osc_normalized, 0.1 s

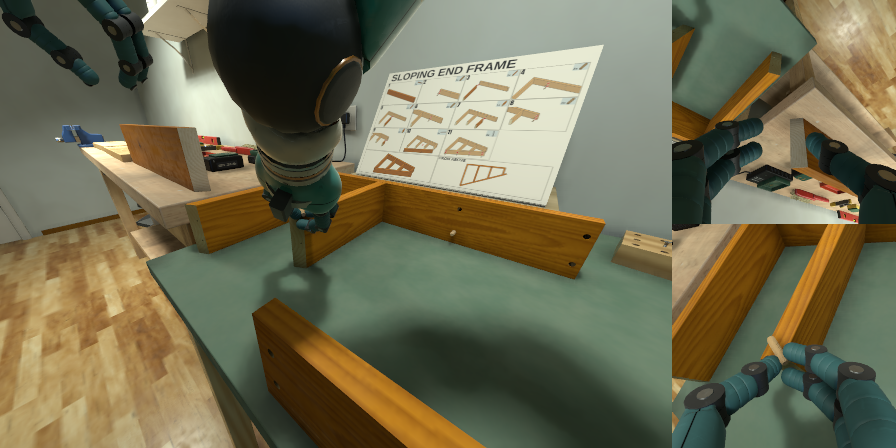R 506 51 106, 73 12 -67, -17 -92 -35, 0, tips 0 -10 146, 12 7 147, -12 5 146. L 519 274 288, 45 1 -89, -1 100 1, 36, tips 0 27 145, 12 -25 146, -12 -26 147. Base. Head 0 25. Camera 198 0 234, 91 0 -42, 0 -100 0

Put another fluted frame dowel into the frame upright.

[0.000, 0.003, 0.012, 0.000, 0.000, 0.000, 1.00, 0.000, 0.000, 0.000, 0.000, -0.006, -0.001, 0.000, 0.000, 0.000, 0.000, 0.000, 0.000, 0.000, 0.000, 0.000, 0.43, 0.000, 0.000, 0.000, 0.000, 0.000, 0.000, 0.000, 0.000, 0.000, 0.000, 0.000, 0.000, 0.000, 0.000]
